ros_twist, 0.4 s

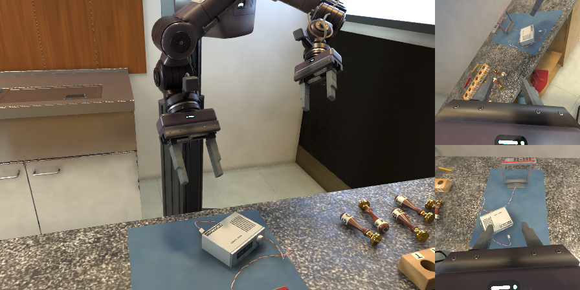R 335 -593 136, 55 -39 -74, -57 -82 1, 59. L 461 -263 216, 28 -74 -61, -82 15 -56, 60. Camera 617 -1064 450, -43 80 -42, 88 48 3

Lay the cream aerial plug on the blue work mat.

right_twist: {linear: {x: -0.001, y: 0.000, z: 0.003}, angular: {x: 0.01, y: 0.00, z: -0.02}}
right_gripper: {position: 0.059}
left_twist: {linear: {x: 0.000, y: 0.000, z: 0.000}, angular: {x: 0.00, y: 0.00, z: 0.00}}
left_gripper: {position: 0.060}
